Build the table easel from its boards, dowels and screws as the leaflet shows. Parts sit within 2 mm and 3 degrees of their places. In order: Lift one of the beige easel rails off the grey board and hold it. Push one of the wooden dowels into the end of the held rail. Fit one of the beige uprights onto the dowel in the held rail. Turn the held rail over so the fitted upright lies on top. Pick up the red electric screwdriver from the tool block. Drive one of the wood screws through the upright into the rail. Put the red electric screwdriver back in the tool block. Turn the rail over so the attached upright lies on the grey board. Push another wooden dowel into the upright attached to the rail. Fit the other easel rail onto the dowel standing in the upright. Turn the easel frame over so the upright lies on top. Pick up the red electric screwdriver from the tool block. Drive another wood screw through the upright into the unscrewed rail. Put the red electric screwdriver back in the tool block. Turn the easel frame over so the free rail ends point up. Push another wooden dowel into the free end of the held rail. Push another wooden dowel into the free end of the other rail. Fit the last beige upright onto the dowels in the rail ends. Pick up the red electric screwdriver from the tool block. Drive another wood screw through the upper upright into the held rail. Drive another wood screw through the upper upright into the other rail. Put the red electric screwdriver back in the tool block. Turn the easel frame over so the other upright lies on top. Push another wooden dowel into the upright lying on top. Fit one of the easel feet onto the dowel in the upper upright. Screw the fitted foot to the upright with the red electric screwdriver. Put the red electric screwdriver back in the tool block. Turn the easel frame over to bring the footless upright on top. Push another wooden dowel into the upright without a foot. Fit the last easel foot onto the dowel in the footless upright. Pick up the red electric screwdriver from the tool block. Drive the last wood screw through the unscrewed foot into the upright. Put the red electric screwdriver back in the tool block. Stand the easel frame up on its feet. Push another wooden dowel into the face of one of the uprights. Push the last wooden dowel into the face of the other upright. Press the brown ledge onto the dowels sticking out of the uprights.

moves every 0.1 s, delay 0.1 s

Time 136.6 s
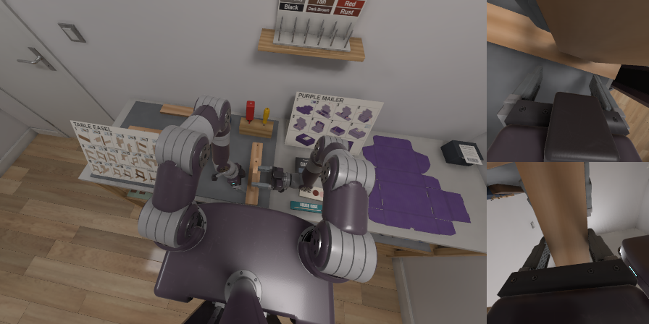C563 R509693334401501512488500401070e567625324 L499721336538593501501501400094e477598338 E510562

R500501499
hold
R499501499
hold
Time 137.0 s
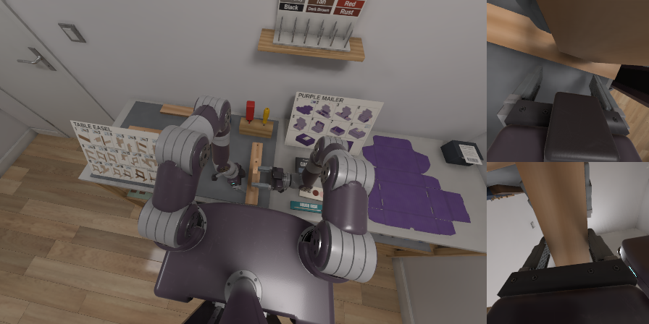C563 R509694334401501512488501401070e567625324 L499721336538593501501501400094e477598338 E510562

R500501499
R500502499
R499502499
R499502499
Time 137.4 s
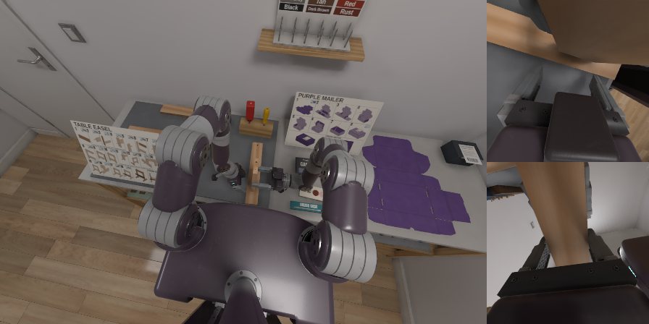C563 R509694334401500512488501401070e567626324 L499721336538593501501501400094e477598338 E510562

R500499499
hold
hold
hold
hold
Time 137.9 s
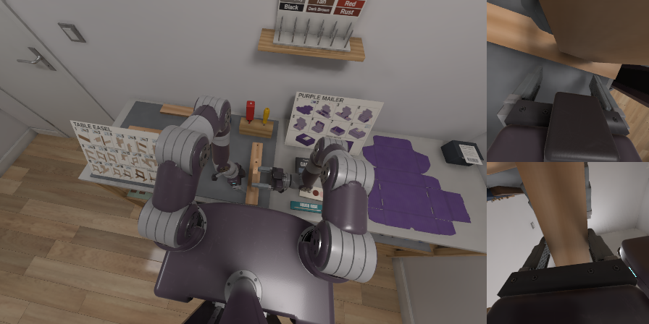C563 R509694334401501512488500401070e567626324 L499721336538593501501500400094e477598338 E510562

hold
hold
hold
hold
hold
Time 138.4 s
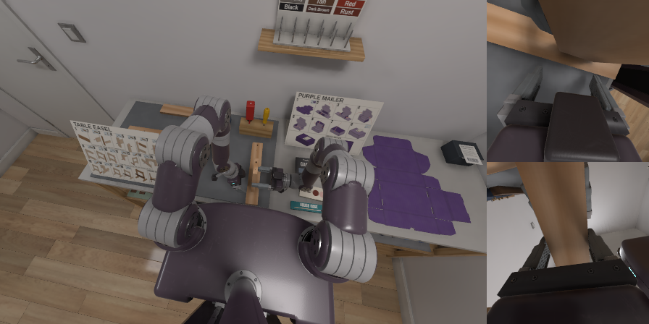C563 R509694334401501512488501401070e567626324 L499721336538593501501500400094e477598338 E510562

hold
R499500499
hold
R499502499
